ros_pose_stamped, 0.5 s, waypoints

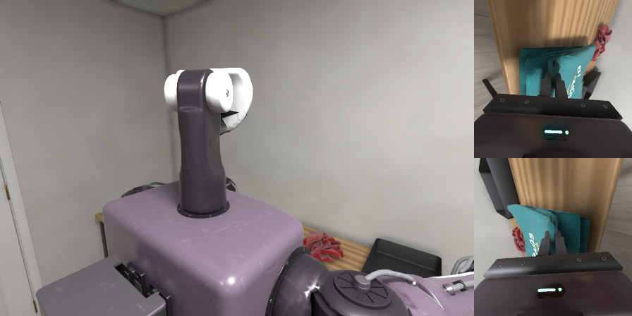R 458 -134 82, 74 2 -67, -67 -3 -74, 8. L 452 67 81, 74 3 -67, 67 3 75, 7. Base. Camera -179 -269 779, 74 63 -24, 65 -76 0
right_pose: {position: {x: 0.4583, y: -0.1340, z: 0.0821}, orientation: {x: -0.657, y: 0.634, z: -0.285, w: 0.292}}
right_gripper: {position: 0.0078}
left_pose: {position: {x: 0.4517, y: 0.0670, z: 0.0811}, orientation: {x: 0.632, y: 0.658, z: 0.293, w: 0.284}}
left_gripper: {position: 0.0070}
base: {forward: 0.0000, left: 0.0000, turn_left: 0.000}

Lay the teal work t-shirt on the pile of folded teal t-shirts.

right_pose: {position: {x: 0.4568, y: -0.1351, z: 0.0766}, orientation: {x: -0.657, y: 0.634, z: -0.285, w: 0.293}}
right_gripper: {position: 0.0072}
left_pose: {position: {x: 0.4487, y: 0.0654, z: 0.0768}, orientation: {x: 0.633, y: 0.658, z: 0.294, w: 0.284}}
left_gripper: {position: 0.0045}
